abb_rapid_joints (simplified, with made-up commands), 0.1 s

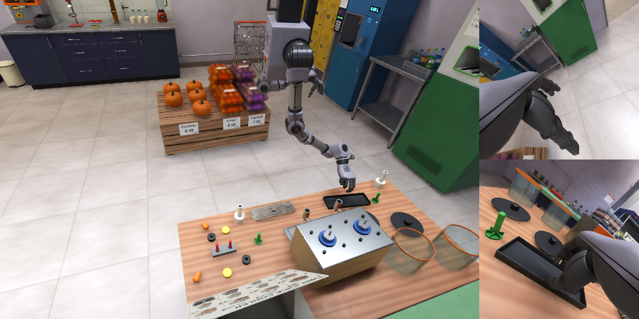R joints 2 -1 57 -62 -66 112, 399 -391 70, 5 -27 -96, 15 -95 28, 25, tips 15 27 125, 22 67 126, 5 67 125, -11 40 66, -27 38 59. L joints -21 7 133 -14 -81 33, 340 340 292, 0 0 -100, -87 -50 0, 96, tips 15 12 123, 26 -105 124, 5 -106 125, -16 -106 122, -40 -102 103. Torso joints 607. Base. Camera -224 -1327 1038, 1 77 -64, 100 1 3
T_ROB_R: MoveAbsJ [1.8,-1.3,57.1,-61.8,-65.7,111.9], v10, fine, tool0;
T_ROB_R: g_MoveTo 25.3;
T_ROB_R: Set_thumb [14.8,26.5,124.5];
T_ROB_R: Set_index [22.2,66.9,125.5];
T_ROB_R: Set_middle [5.0,66.9,125.2];
T_ROB_R: Set_ring [-11.3,40.2,66.1];
T_ROB_R: Set_little [-27.1,38.0,59.3];
T_ROB_L: MoveAbsJ [-20.8,6.8,132.9,-13.7,-80.6,32.6], v10, fine, tool0;
T_ROB_L: g_MoveTo 96.0;
T_ROB_L: Set_thumb [15.0,12.0,123.1];
T_ROB_L: Set_index [25.9,-105.4,124.4];
T_ROB_L: Set_middle [5.0,-106.2,125.3];
T_ROB_L: Set_ring [-16.1,-106.3,121.7];
T_ROB_L: Set_little [-39.7,-102.0,103.2];
Set_torso [607.5];
Set_base [0.0,0.0,0.0];

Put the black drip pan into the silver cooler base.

T_ROB_R: MoveAbsJ [1.7,-1.3,57.1,-61.7,-65.4,112.0], v20, fine, tool0;
T_ROB_R: g_MoveTo 25.0;
T_ROB_R: Set_thumb [14.7,25.8,124.5];
T_ROB_R: Set_index [22.4,66.3,125.5];
T_ROB_R: Set_middle [5.0,67.5,125.3];
T_ROB_R: Set_ring [-11.6,39.8,65.5];
T_ROB_R: Set_little [-27.4,38.0,59.4];
T_ROB_L: MoveAbsJ [-20.8,6.8,132.9,-13.6,-80.6,32.6], v10, fine, tool0;
Set_base [0.1,-0.1,0.0];
